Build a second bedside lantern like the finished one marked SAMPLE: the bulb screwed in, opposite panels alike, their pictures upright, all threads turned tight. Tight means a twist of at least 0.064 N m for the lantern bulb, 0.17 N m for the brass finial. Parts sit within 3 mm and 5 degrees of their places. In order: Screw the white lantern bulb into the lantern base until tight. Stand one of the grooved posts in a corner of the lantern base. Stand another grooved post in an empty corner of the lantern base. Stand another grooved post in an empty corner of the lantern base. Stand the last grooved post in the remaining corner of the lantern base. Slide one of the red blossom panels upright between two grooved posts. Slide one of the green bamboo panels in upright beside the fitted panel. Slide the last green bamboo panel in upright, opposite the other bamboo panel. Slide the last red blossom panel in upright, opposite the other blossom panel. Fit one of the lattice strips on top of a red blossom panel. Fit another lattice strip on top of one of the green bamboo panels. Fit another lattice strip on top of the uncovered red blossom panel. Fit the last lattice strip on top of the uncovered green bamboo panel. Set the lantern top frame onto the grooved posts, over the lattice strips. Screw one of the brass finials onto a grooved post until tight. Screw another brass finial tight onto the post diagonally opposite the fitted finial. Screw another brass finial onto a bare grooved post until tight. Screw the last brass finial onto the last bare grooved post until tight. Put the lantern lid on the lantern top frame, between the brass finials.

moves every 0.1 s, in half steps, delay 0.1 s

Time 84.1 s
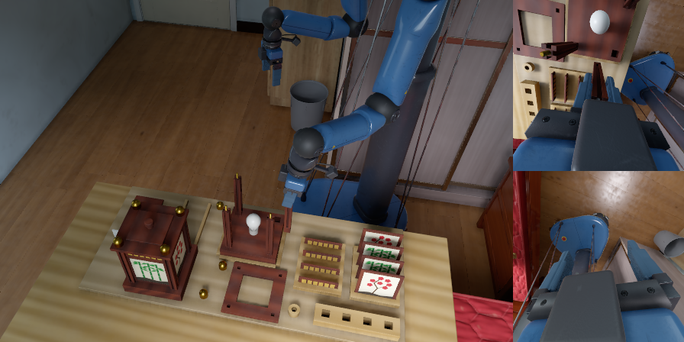C546 R515742601500600500467500594094e590701624 L521744455484599504522500598023e591701504

L477508547
L487508525
L495504509
L499500502
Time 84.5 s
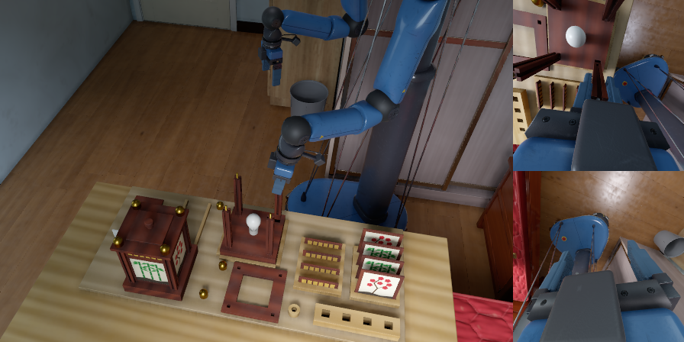C546 R515742601500600500467500594094e590701624 L516745466483599504522500598023e592702507

hold
hold
L500506500
L500514500497502501500
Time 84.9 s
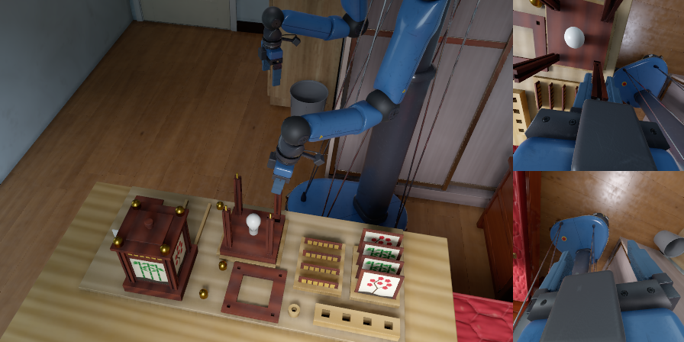C546 R515742601500600500467500594094e590701624 L516746467483598504522500598023e592702507

L500516500
L500514500
L501512498
L500514500
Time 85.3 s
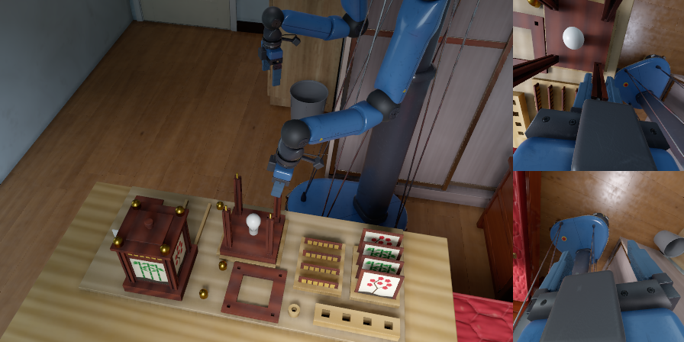C546 R515742601500600500467500594094e590701624 L516749467483598503523501597023e592702508

L500520500
L500524500
L499522497
L499516497
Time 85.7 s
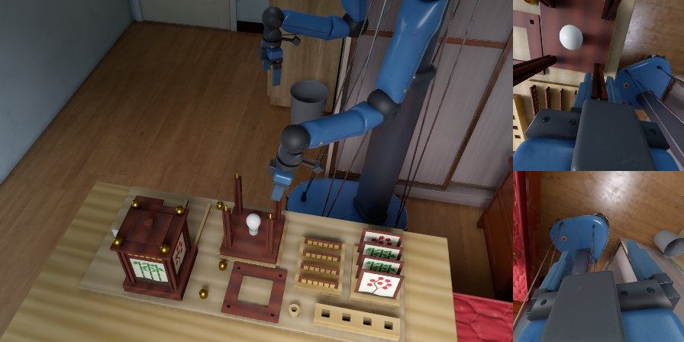C546 R515742601500600500467500594094e590701624 L516754467483598504523500597023e593702508

L500508500
L500504500
hold
hold
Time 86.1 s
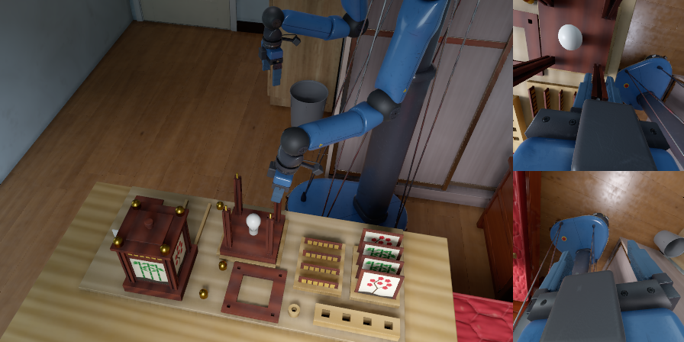C546 R515742601500600500467500594094e590701624 L516755467483598504523500597023e593702508

L500504500500500500511
hold
L500504500
hold
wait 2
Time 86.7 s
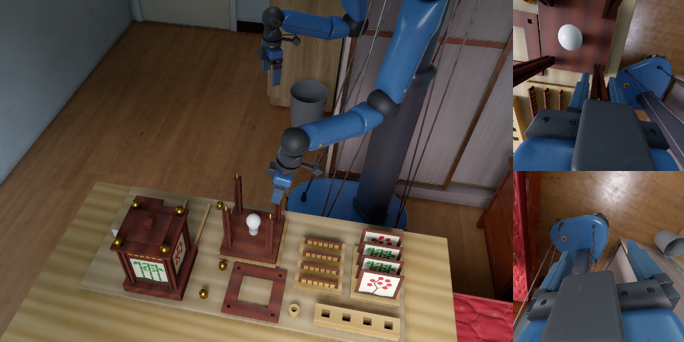C546 R515742601500600500467500594094e590701624 L516756467483598504523500597034e593702508

L500498500
L500488500
L500474500
L500458500
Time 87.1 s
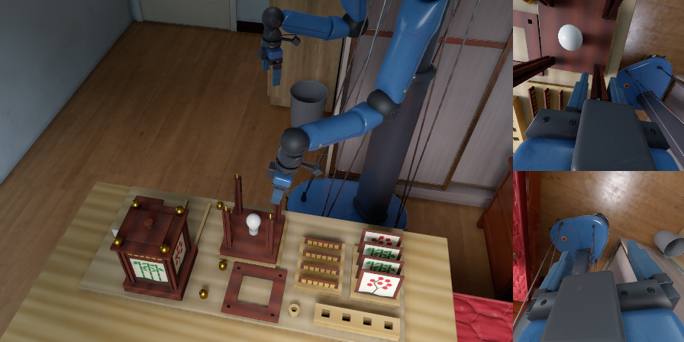C546 R515742601500600500467500594094e590701624 L515755467483598504523500597034e593702508

L500446500
L503440499
L505440498500500500488
L510442489
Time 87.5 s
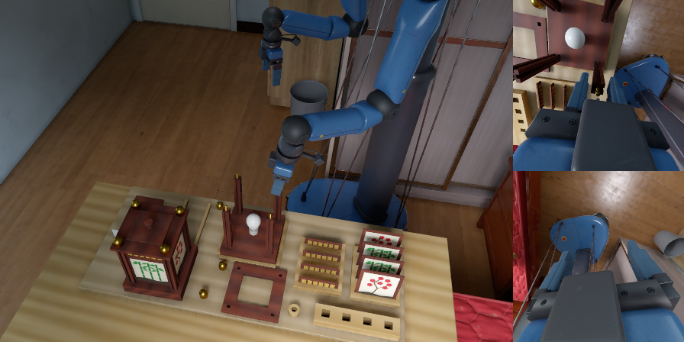C546 R515742601500600500467500594094e590701624 L516744467483598503523501597034e592702507

L521450478
L539466461501500503500
L556482446502500505500
L566492434502498505500
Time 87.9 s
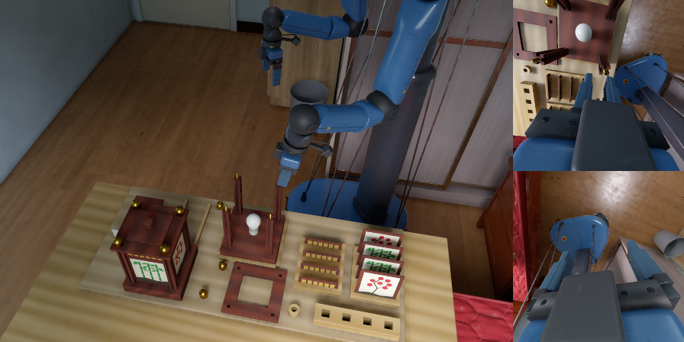C546 R515742601500600500467500594094e590701624 L521733461482598504523501597022e592701505

L569498431501498504500
L572504430501500504500
L572508430501500504500
L570512429501500504500
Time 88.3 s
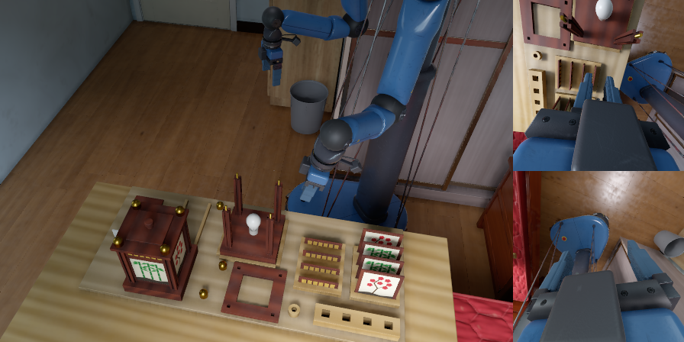C546 R515742601500600500467500594094e590701624 L536732446477597505522500598022e596702503

L567518431501500504500
L567524431501500504500
L569528431501498504500
L567532433501498504500
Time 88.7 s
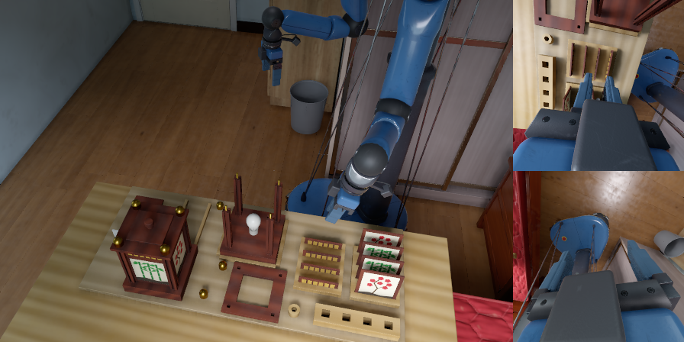C546 R515742601500600500467500594094e590701624 L552736431473596506522500598022e598701498

L566538434499500504500
L566540434499500504500
L563540437501500504500
L557536442
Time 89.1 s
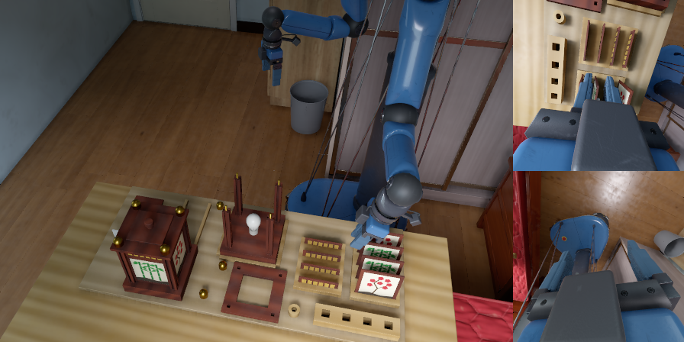C546 R515742601500600500467500594094e590701624 L567744416469595507522500598022e600699490

L547530451499498502500
L534520465499498502500
L520512480
L509504493
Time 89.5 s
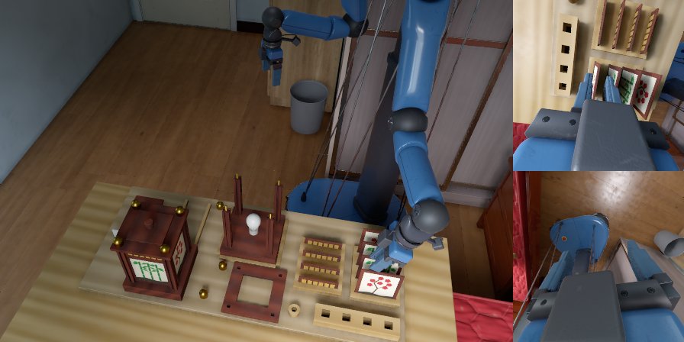C546 R515742601500600500467500594094e590701624 L577751405466594507521500598022e603696481

hold
L500498500500500500500
L500500500
hold
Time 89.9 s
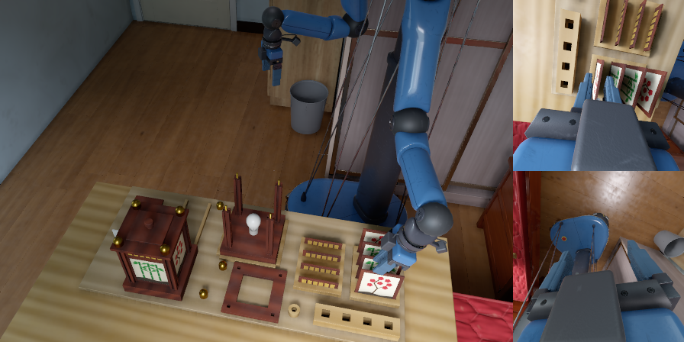C546 R515742601500600500467500594094e590701624 L579752404467594507521500598022e603695480

L500502500
L500512500
L499524502
L499538502
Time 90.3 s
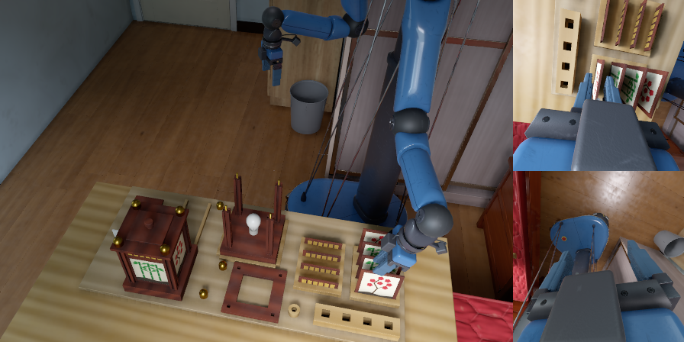C546 R515742601500600500467500594094e590701624 L579753404467594507521500598022e603695480

L500548500
L500542500
L502528501
L502514501
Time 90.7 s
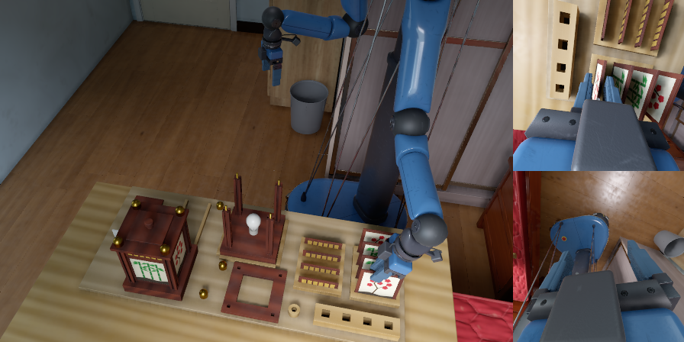C546 R515742601500600500467500594094e590701624 L579762404466594507521500598022e603695479

hold
hold
L500498500500500500478
hold
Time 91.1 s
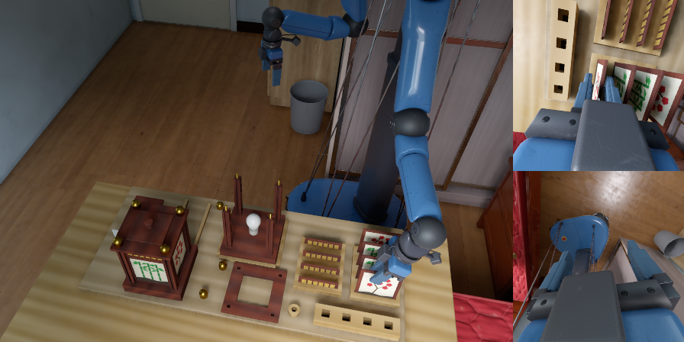C546 R515742601500600500467500594094e590701624 L579764404467594507521500598022e603695479

hold
L500500500
hold
hold
hold
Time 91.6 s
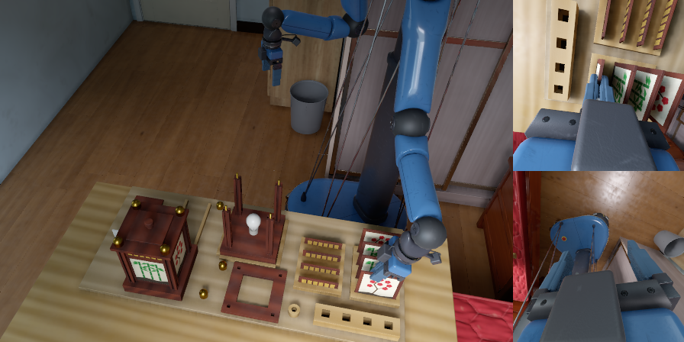C546 R515742601500600500467500594094e590701624 L579764404466594507521500598004e603695479

hold
L500498500
L500488500
L500474500
L497450501
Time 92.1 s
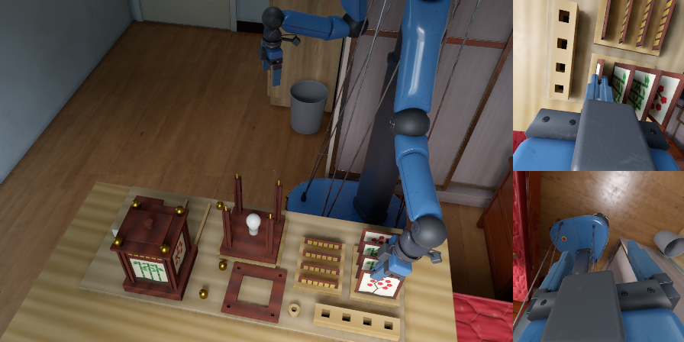C546 R515742601500600500467500594094e590701624 L579762404467594507521500598004e603695479

L493428502
L476418502
L454416505
L430428505
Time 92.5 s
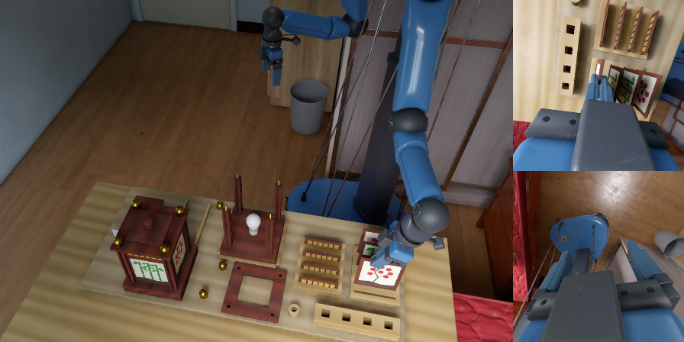C546 R515742601500600500467500594094e590701624 L575746405467594507521500598004e602696480

L413444507
L407454511
L407458516
L408458520
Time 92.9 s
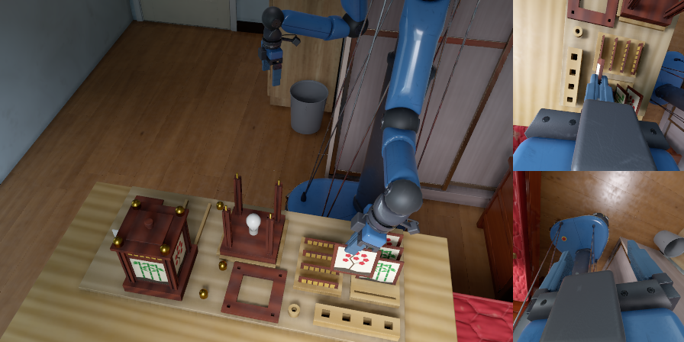C546 R515742601500600500467500594094e590701624 L556734407467594507521500598004e596694479

L408458525
L408458531
L409458533
L411460536
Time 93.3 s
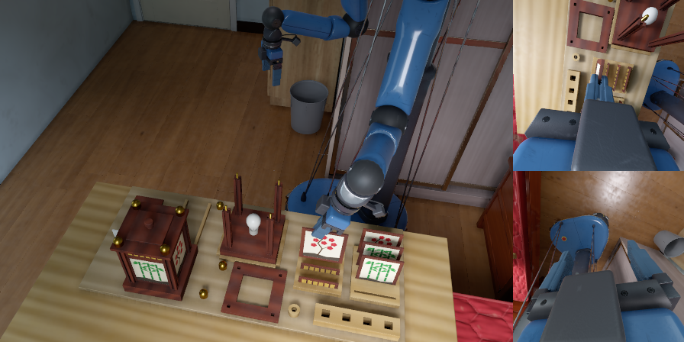C546 R515742601500600500467500594094e590701624 L535725413467594507521500598004e588693478

L412460539
L414458544499502502500
L419460549
L420460552
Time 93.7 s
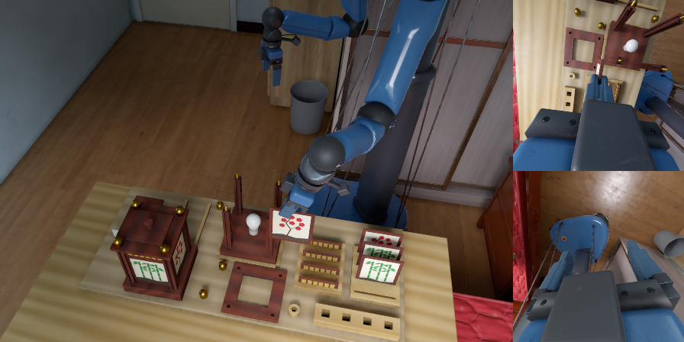C546 R515742601500600500467500594094e590701624 L515716422467594507522500598004e579691478

L421460555
L425462556
L431466556
L445478546
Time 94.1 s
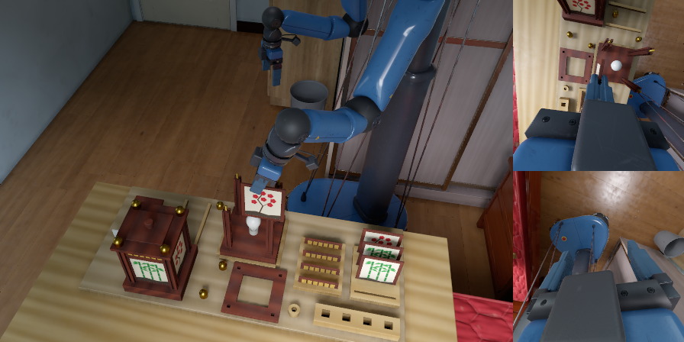C546 R515742601500600500467500594094e590701624 L498707434466594507522501598004e570688480

L459490532
L477506517
L491516507
L499514502
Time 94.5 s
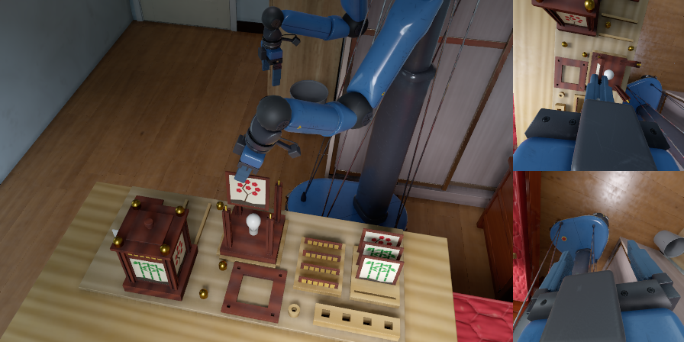C546 R515742601500600500467500594094e590701624 L490707440466594507522500598004e565686482

hold
hold
hold
L499510502
L499522502501500498500
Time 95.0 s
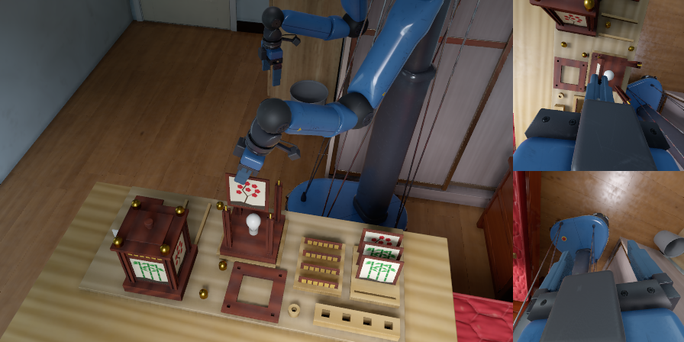C546 R515742601500600500467500594094e590701624 L490708441466594507522500598004e566687483

L502526501
L502524501
L500522500
L500524500
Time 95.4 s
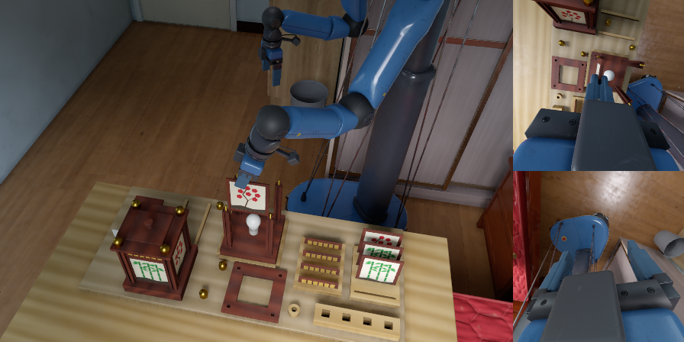C546 R515742601500600500467500594094e590701624 L490713441467594508522500598004e567688484

L500536500
L500552500
L500564500
L502572501
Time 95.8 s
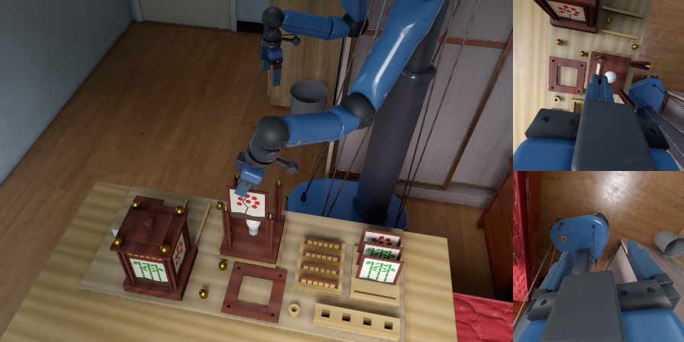C546 R515742601500600500467500594094e590701624 L490722441467594508522500598004e568689485

L502574501
L502574501
L500572500
L500572500
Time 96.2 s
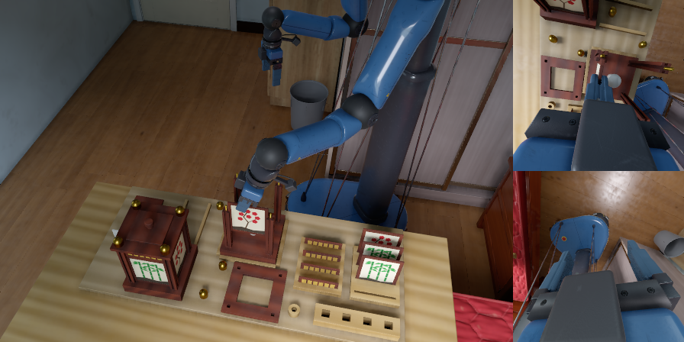C546 R515742601500600500467500594094e590701624 L490738441467594508522500598004e571691487

L502562501
L502550501
L502536501
L500522500
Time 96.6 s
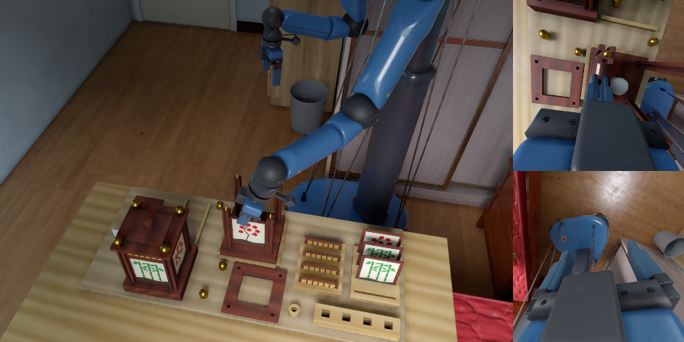C546 R515742601500600500467500594094e590701624 L490753441467594508522500598004e571691487

L500510500
hold
hold
hold
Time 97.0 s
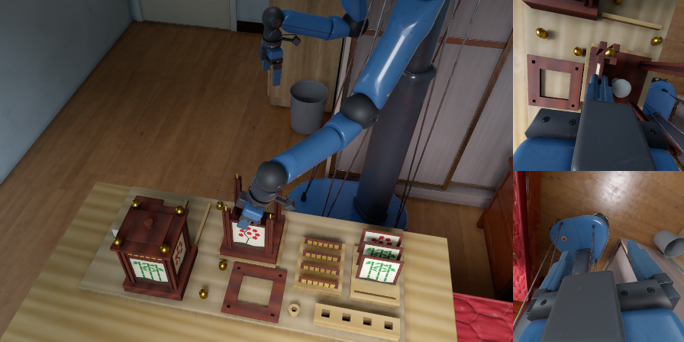C546 R515742601500600500467500594094e590701624 L490755441467594507522500598004e571691487

L500502500500502500518
hold
hold
hold
